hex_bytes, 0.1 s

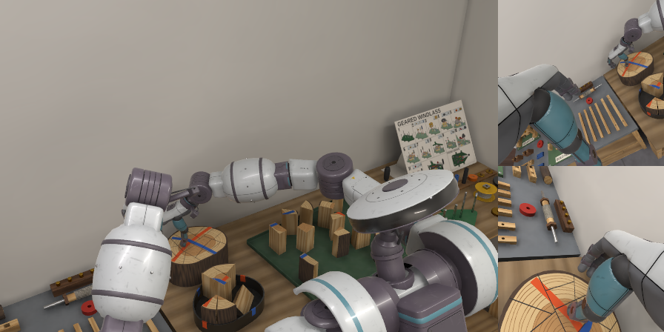R -286 1248 1561, 0 100 0, -99 0 14, 62, tips 21 16 153, 30 99 154, 6 98 154. L -251 851 1062, 0 100 0, 52 0 -85, 119, tips 21 14 152, 30 -130 154, 6 -130 154. Base. Camera 1368, -1 52 86, 100 1 0

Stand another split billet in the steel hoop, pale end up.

8037F47FC7F57FF7F181980D8087FD800800800800800800800800800800800800000800800800800800800800800800800800800
